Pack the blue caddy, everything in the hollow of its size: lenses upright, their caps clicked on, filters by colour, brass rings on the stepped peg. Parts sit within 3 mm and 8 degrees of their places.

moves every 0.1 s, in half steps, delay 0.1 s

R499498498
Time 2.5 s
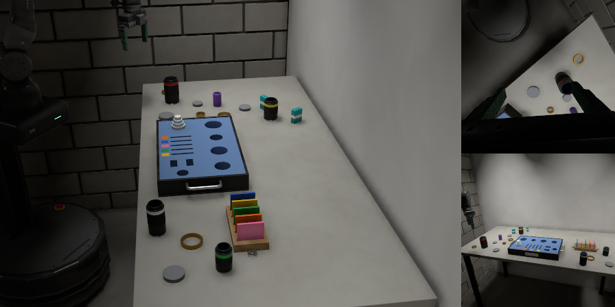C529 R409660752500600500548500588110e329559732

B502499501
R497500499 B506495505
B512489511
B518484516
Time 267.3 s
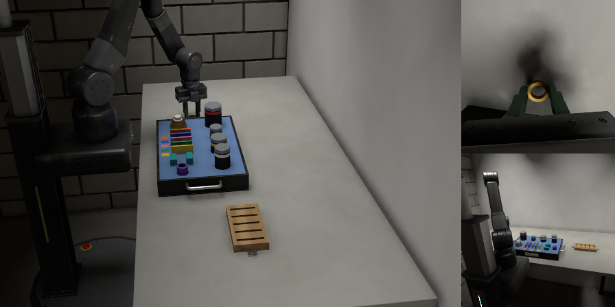C529 R463716712499600500591500541034e428573700

R493422476500464500500
R492434470500454500500
R491446465500450500500
R488456461500450500500
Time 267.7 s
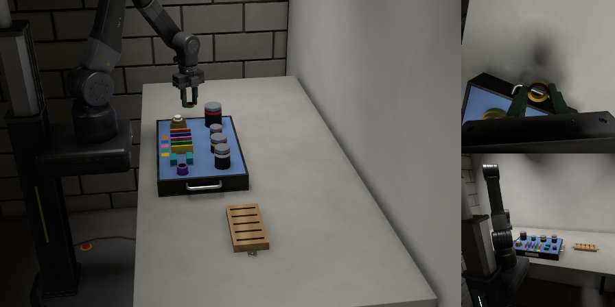C529 R462701706500600501574500567034e417564687

R488464459498450500500
R488468457498450500500
R487472454500448500500
R486476450500448500500
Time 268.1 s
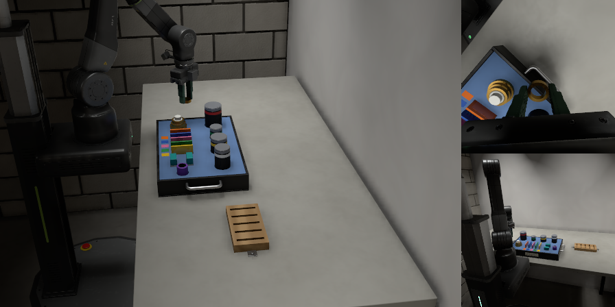C529 R459694697500600500544500590034e410559678

R484480448500450500500
R484484446500450500500
R483488442500450500500
R482494439498454500500
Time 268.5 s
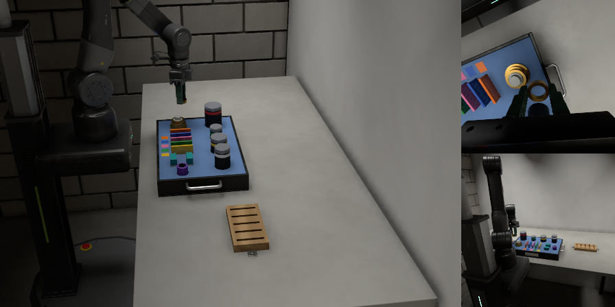C529 R456691685500600501507499600034e403557670

R484508448498464502500
R490522461498476502500
R496532479
R497532493500498500500
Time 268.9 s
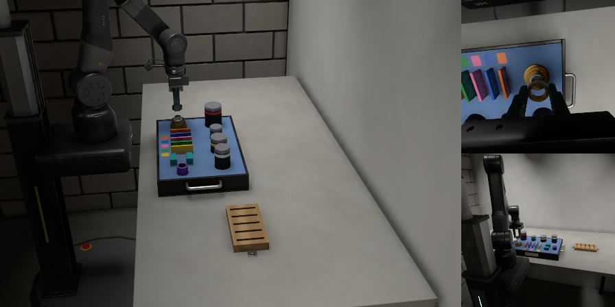C529 R453695676499600499488501599034e406557669

R498520500
hold
hold
hold
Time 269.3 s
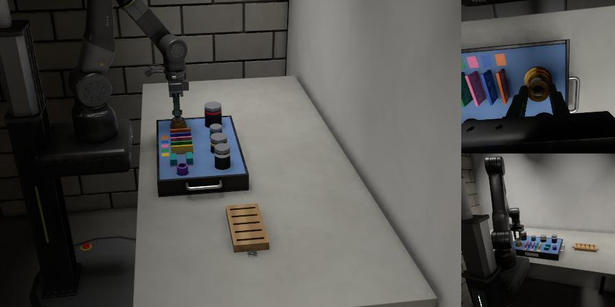C529 R453697676499600500488500599034e408558671

hold
R500500500
hold
R500500502
hold
R500500500
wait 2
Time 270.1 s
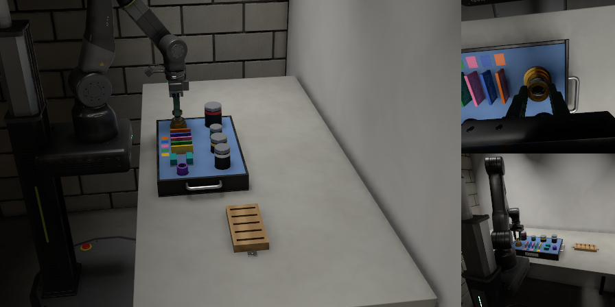C529 R453697676499600500488500599034e409558671

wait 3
R500506500
R500512498
R500514498
R500512500
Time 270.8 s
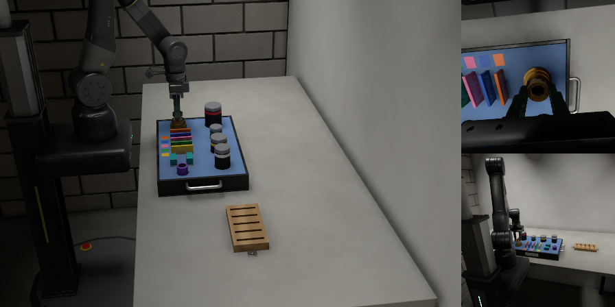C529 R454699676499600500488500599034e411559672

R498508500
hold
hold
hold
R500504500
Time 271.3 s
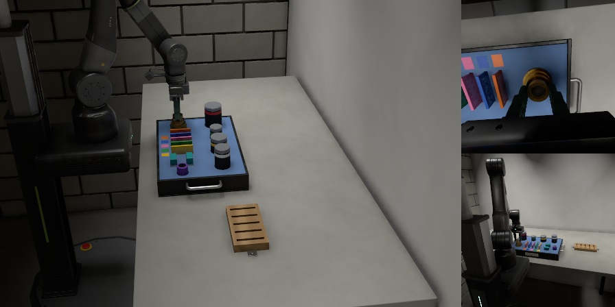C529 R453701676499600500488500599034e412559673

R500506500
R500508500
R498506500500500498514
hold
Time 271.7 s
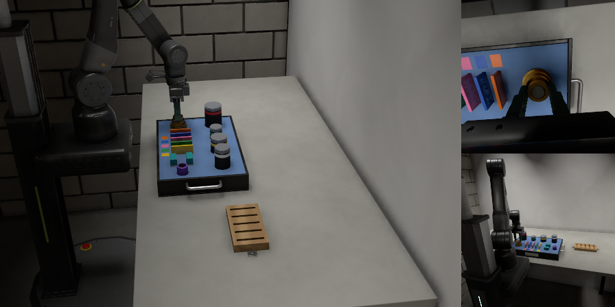C529 R454702676499600500488500599034e414560674

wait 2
R500500498
hold
R500500500
hold
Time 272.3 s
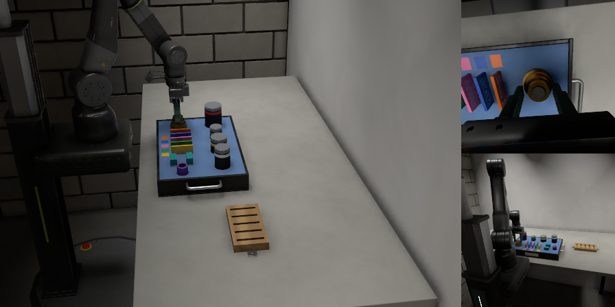C529 R454702676500600500488500599048e414560674

hold
R498484500
R498464500500500500540
R498442498500500500540
R500426498500500500540
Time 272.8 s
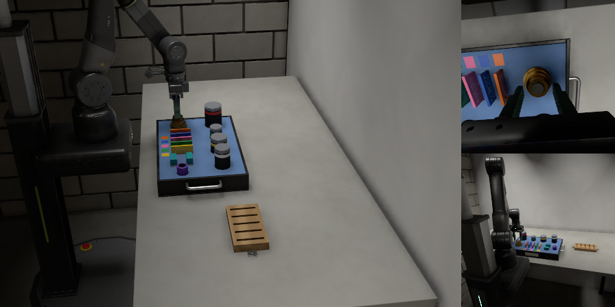C529 R453697676500600500488500599048e410559672

R500416500500500500540
R498418500500500502535
R500436500
R500458500
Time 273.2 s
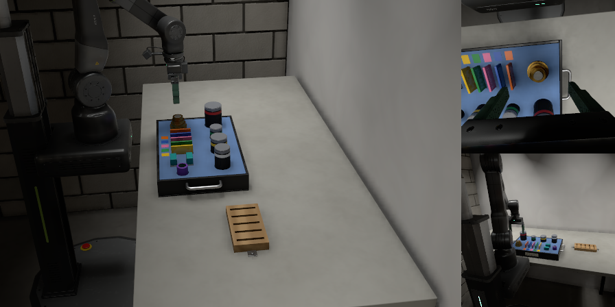C529 R453679676500600500488500599110e390555661

R500480500
hold
R500500500
hold
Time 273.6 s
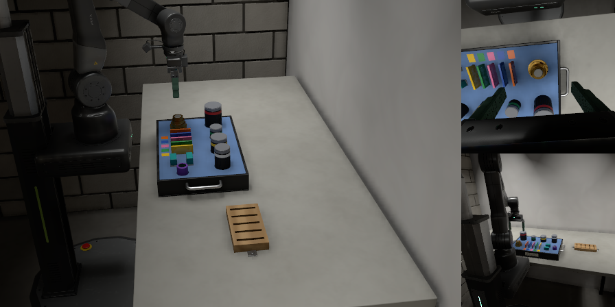C529 R453676676499600500488500599110e388555660

hold
hold
hold
hold
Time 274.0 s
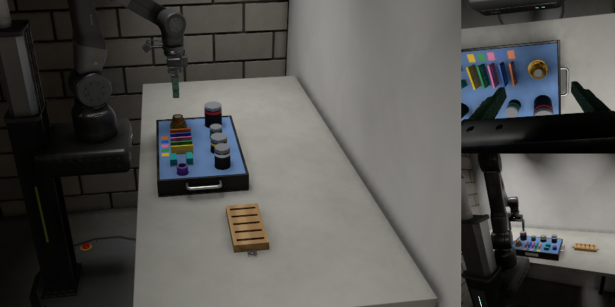C529 R453676676499600500488500599110e388555660

hold
hold
hold
hold
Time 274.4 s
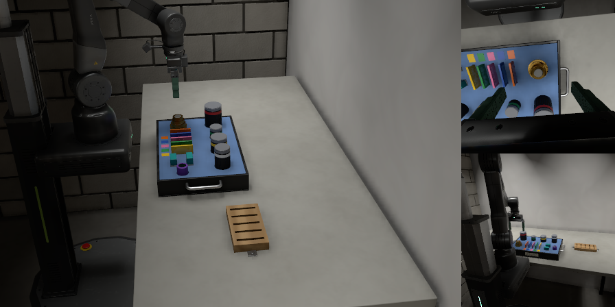C529 R453676676499600500488500599110e388555660

done
